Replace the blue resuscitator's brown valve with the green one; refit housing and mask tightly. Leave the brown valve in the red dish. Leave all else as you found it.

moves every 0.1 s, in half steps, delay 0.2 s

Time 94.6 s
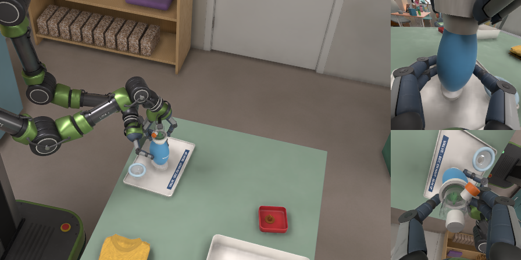C546 R485854581500600500402500482048t500466645i512533647m488529646e392821544 L484877580574522436435499424056t500535644i512462646m488463646e370843627

R500498498500540500500
R500498498500564500500
R502498498500582500500
R502500498498592500500
R502500498498596500500
R502500498498596500500
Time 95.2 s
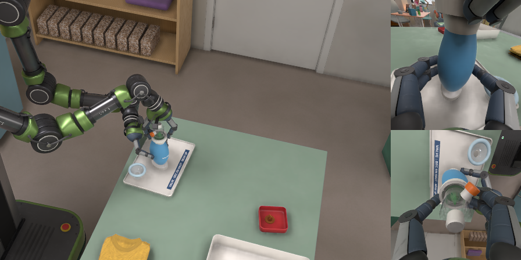C546 R485854581499600501402499519048t500466645i512533647m488529646e394818547 L484877580574522436435499424055t500535644i512463646m488463646e371843627

R502500496500596498500
R502500496500596498500
R500500494500596500500
R500500494500596500500
R500500494500594500500t500514497i500484497m500491498
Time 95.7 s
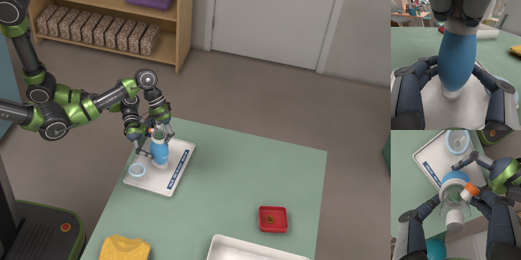C546 R486854580500600501437500578048t500466645i512533646m488529646e401808554 L484877580574522436435499424054t500535644i512463646m488463646e371843627

R500500494498584500500t500505499i500495499m500497499
R498498494498564500500t500499500i500501500m500501500
R498498496500514500500t500498500i500502500m500502500
R496498498500462500500t500497500i500503500m500503500
R496498498502412500500t500496500i500504500m500504500
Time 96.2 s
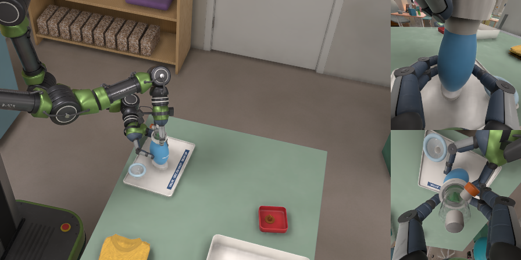C546 R487854580500600500492500600051t500464645i512534647m488531646e409796557 L484877580573522436435499424054t500535644i512463646m488463646e371843627

R492498497500382500500t500494500i500506500m500510501
R494498498500366498500t500496500
R494498498498362498500i500503500m500506501
R494496496500360498500
R496496496500362498500t500504500i500496500m500495500
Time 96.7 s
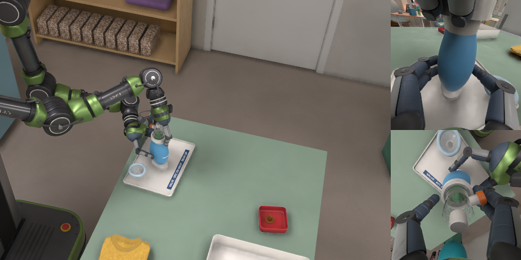C546 R486855580499600501430499572064t500459645i512541647m488540647e398813551 L484877581574522436435499424054t500535644i512463646m488463646e370843627

R496496496500376498500t500505500i500495500m500495500
R496496498500404498500t500505500i500495500m500495500
R496498498500464498500t500505500i500495500m500495500
R496498498500526498500t500505500i500495500m500500499
R496500498500582500500t500503500i500498500m500497500
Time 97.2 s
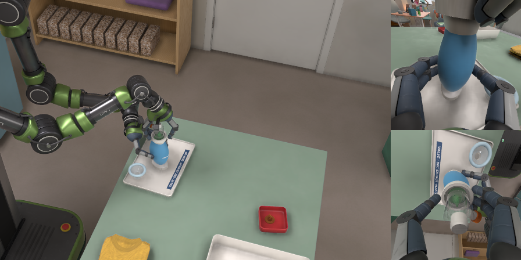C546 R486854580499600500400499492056t500463645i512537647m488536647e392821544 L484877580574522436435499424054t500535644i512463646m488463646e370843627

R498500500500616500500t500514497i500490498m500488498
R498498500500634500500t500525493i500481496m500479496
R498498498500640500500t500526491i500479495m500478495
R498498498498642500500t500524493
R498498498498640500500t500521494i500482496m500481496
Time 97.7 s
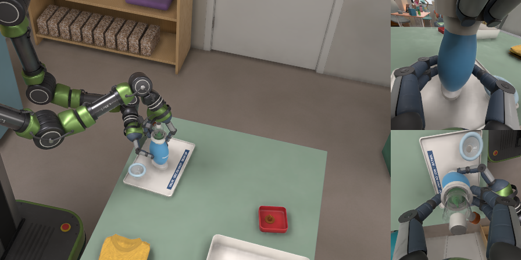C546 R485854580499600501416499554049t500468645i512534646m488534647e397814550 L484877581574522436435499424054t500535644i512463646m488463646e370843627

R498498498498624500500t500518496i500485497m500483497
R498498498498602500500t500516496i500486497m500484497 Lt500472492i500524494m500526494
R496496496498566500500t500515497i500487498m500485497
Rt500514497m500486498
Ri500488498
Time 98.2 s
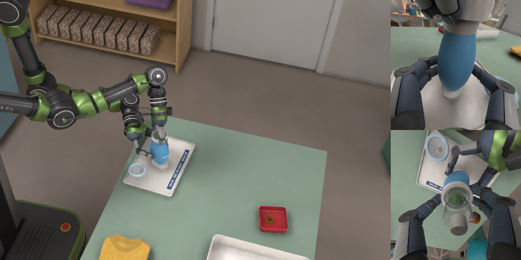C546 R486854580500600501490499599049t500467645i512534646m488534647e408798556 L484877581574522436435498424054t500534644i512463646m488463646e371843627

R496498498m500487498
Rt500514497
Ri500489498
Rt500507499i500494499m500493499
Rt500501500i500499500m500499500
R498498500500484500500t500499500i500502500m500502500
R498498500500458500500t500498500i500503500m500503500
R498498500500424500500t500497500i500504500m500504500
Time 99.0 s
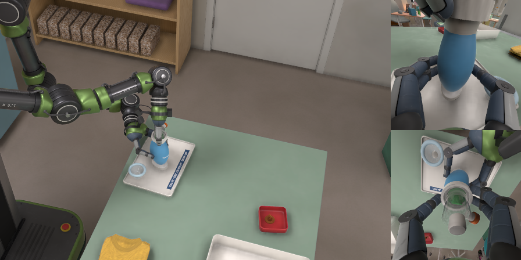C546 R485854579500600500498500600052t500466645i512534646m488535647e408797557 L484877581574522436435498424054t500534644i512463646m488463646e371843627

R498498498498392500500t500494500i500506500m500506500
R496498498498372500500t500493500i500504500m500504500
R496498498498362498500t500495500i500503500
R496498498500360498500t500498500
R498498496500360498500
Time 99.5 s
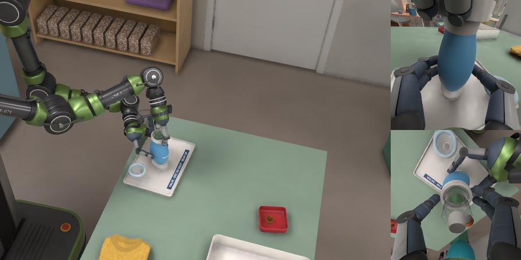C546 R486854580499600500438499578064t500459645i512540646m488540647e398812552 L484877581574522436435498424054t500534644i512463646m488463646e370843627

R498498496500370498500t500505500i500495500m500495500
R500498498500386498500
R500498498500432498500t500505500m500495500
R498498498500494498500t500505500i500495500m500495500
R496498498500558500500t500505500i500495500m500495500
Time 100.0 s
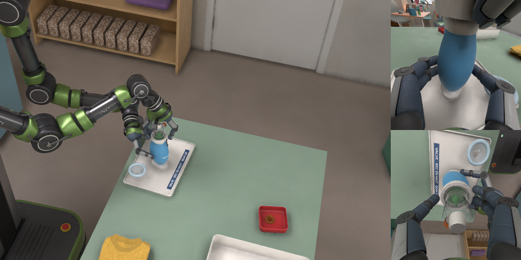C546 R485854580499600500400499496058t500462645i512537646m488537647e392821544 L484877580574522436435499424054t500534644i512463646m488463646e370843627

R496500498500604500500t500508499i500494499m500494499
R498500500500628500500t500518496i500487498m500486497
R498500500500638500500t500524493i500482496m500481496
R498498498500642500500t500521494i500484497m500483496
R498498498498642500500i500483496m500482496
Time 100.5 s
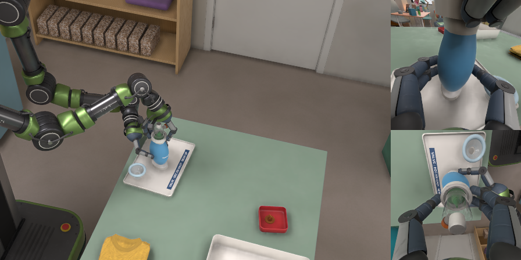C546 R485854580499600501411499545050t500467645i512533646m488534646e396815550 L484877581574522436435499424054t500534644i512463646m488463646e370843627

R498498498498632500500t500510498i500491499m500491499
R498496498496616500500t500499500i500500501m500500501
R496496496498570500500t500498500i500502500m500502500 Lt500473493
R496498496498508500500t500498500i500503500m500503500
R496500498500444500500t500497500i500504500m500504500
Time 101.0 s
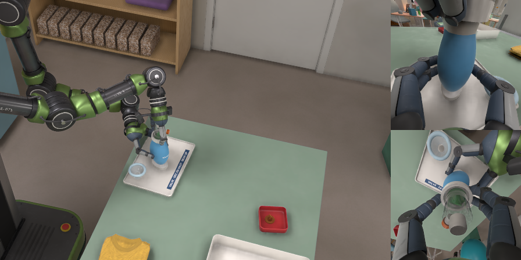C546 R486854580500600501484499599051t500466645i512534647m488534647e407799556 L484877581574522436435498424054t500534644i512463646m488463646e371843627

R496498498500398500500t500494500i500506500m500506500
R496498498500372500500t500493501
R498498498498362500500m500503500
R498498498498360498500t500498501
R498498498498360498500
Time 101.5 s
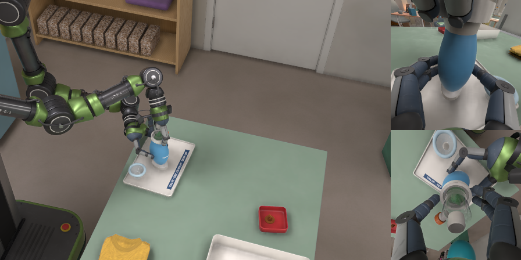C546 R485854580499600501438499578064t500459645i512540647m488540647e398812552 L484877581574522436435499424054t500535644i512463646m488464646e370843627

R498498496500370498500t500505500i500495500m500495500
R498498496500386498500
Rt500505500i500495500
R498498498500494498500t500505500i500495500m500495500
R498498498500558500500t500505500i500495500m500495500
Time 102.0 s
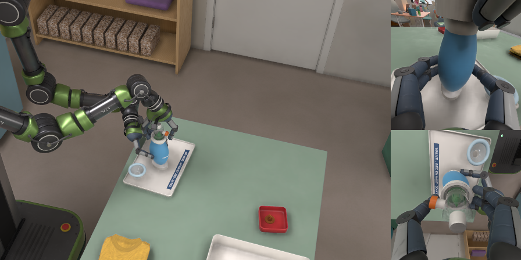C546 R485854580500600500400500496059t500461646i512537647m488537647e392821544 L484877581574523436435499424054t500535644i512463646m488464646e370843627

R496500500500602500500t500504499i500497500m500497499
R498500500500628500500t500513497i500491498m500490498
R498498500500638500500t500521494i500484497m500483496
R500498498500642498500t500521494i500484496
R498496498498644498500t500521494i500482496m500482496
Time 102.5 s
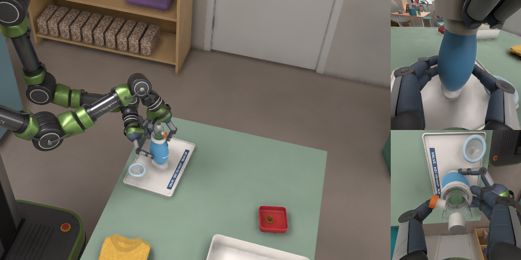C546 R485855580499600501410499545050t500466645i512534646m488534646e396816550 L484877581574522436435499424054t500535644i512463646m488464646e370843627

R498496498498634498500t500510498i500491499m500491499
R498496498498618500500t500499500i500501500m500501500
Rt500498500i500502500m500502500
R498496496498508500500t500497500i500503500m500503500
R498498496498446500500t500497500i500504500m500504500
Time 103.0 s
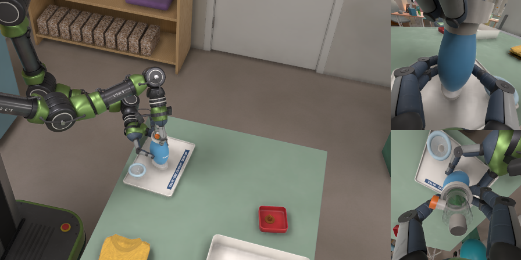C546 R485855580500600501484499599052t500465645i512534646m488534646e407799556 L484877581574522436435498424054t500534644i512463646m488464646e371843627

R496498498498398500500t500494500i500506500m500506500
R496498498498374500500
R496498498498362500500m500503500
R496498496500360500500
R498498496500360498500
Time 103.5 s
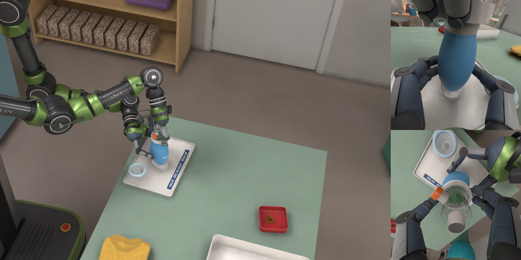C546 R486855580500600501438499578064t500459645i512540646m488540646e398812552 L484877581574522436435499424054t500535644i512463646m488464646e370843627

R498498496500370498500t500505500i500495500m500495500
R500498498500386498500
R500498498500432498500m500495500
R498498498500494498500t500505500i500495500m500495500
R496498498500556498500t500505500i500495500m500495500
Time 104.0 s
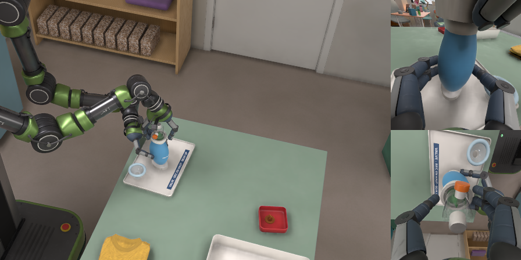C546 R485855580499600500400499496058t500462645i512537646m488537646e392821544 L484877580574523436435499424054t500535644i512463646m488464646e370843627

R496500498500602500500t500507499i500494499m500494499
R498498500500628500500t500518496i500487498m500486497
R498498500500638500500t500528491i500479495m500478494
R498498498498642498500t500526492i500480495m500480495
R498498498498642500500t500525493i500479495m500479495
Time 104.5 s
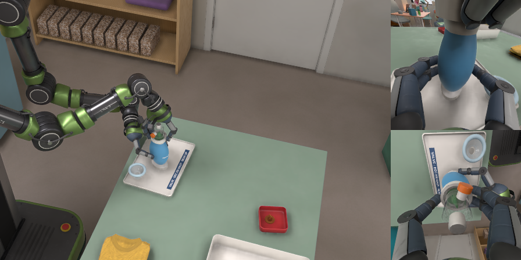C546 R485855580499600501411499545050t500466645i512534646m488534646e396816550 L484877581574523436435499424054t500535644i512463646m488464646e370843627

R498496498498632500500t500522494i500481496m500480496
R498496498498616500500t500521495i500482496m500481496
R496496496498584500500t500520496i500483497m500483497
R496496496498550500500t500519496i500484497
Rm500484497
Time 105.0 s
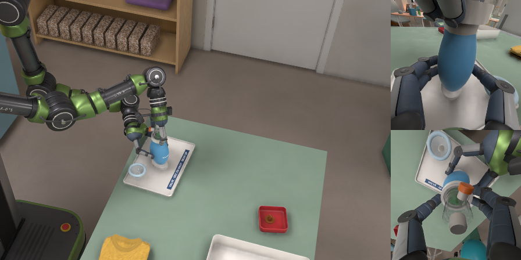C546 R486855580500600500484500599049t500467644i512534646m488533646e407799556 L484877581574522436435498424054t500535644i512463646m488464646e371843627

Rt500519495i500485497m500485497
Rt500518496i500486498
Rt500517496m500486497
Rt500513497i500490498m500489498
R496498498500498500500t500504499i500496499m500496499
R496498498500494500500t500499500i500501500m500501500
R496498498500470500500t500498500i500502500m500502500
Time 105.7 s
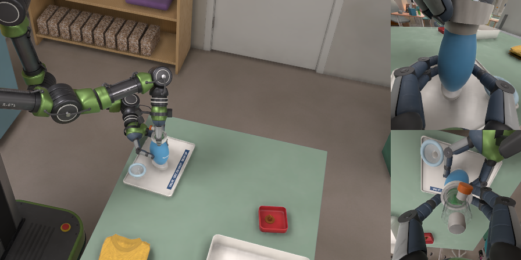C546 R485855580500600500499500600050t500466645i512534646m488533646e408796557 L484877581574522436435498424054t500535644i512463646m488464646e370843627

R498498500500442500500t500497500i500503500m500503500
R498500500500406500500t500496500i500504500m500504500
R498500500500382500500t500494500i500505500m500506500
R496500498500366500500
R496498496498360498500
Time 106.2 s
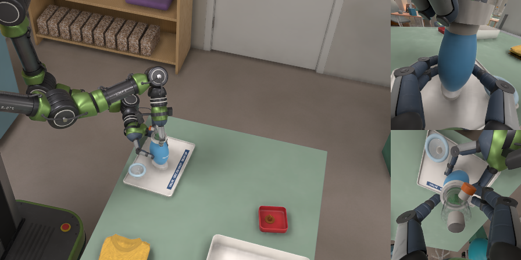C546 R486855580499600501463499593058t500462645i512537646m488537646e402807554 L484877581574523436435499424054t500535644i512463646m488464646e370843627

R496498496500360498500
R498498496500362498500t500505500i500496500m500496500
R500498498500378498500i500495500m500495500
R500498498500404498500
R498498498500464498500t500505500i500495500m500495500
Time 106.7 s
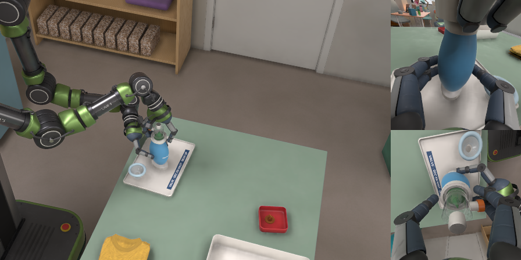C546 R485855580499600500402499519062t500460645i512539646m488539646e393820546 L484877580574523436435499424054t500535644i512463646m488464646e370843627

R498498498500526498500t500505500i500495500m500495500
R496500498500584500500t500504500i500497500m500497500
R498498498500618500500t500513497i500490498m500490498
R498498498500634500500t500524493i500481496m500481496
R498498498500640498500t500527491i500478495m500479495
